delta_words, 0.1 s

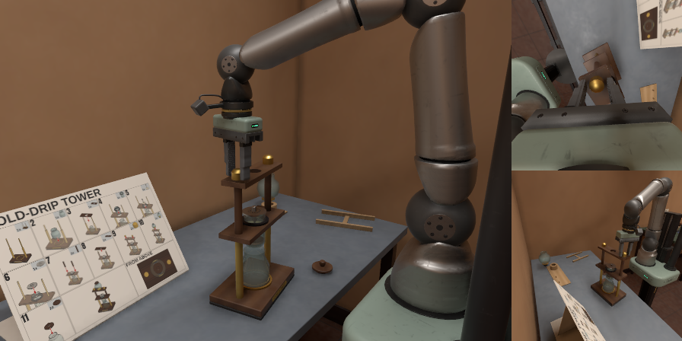R -39 215 767, 0 100 0, -67 0 74, 38. Base. Camera 550, 0 27 96, 100 0 0

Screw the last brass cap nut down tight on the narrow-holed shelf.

R right 0 ccw 26 B500500500
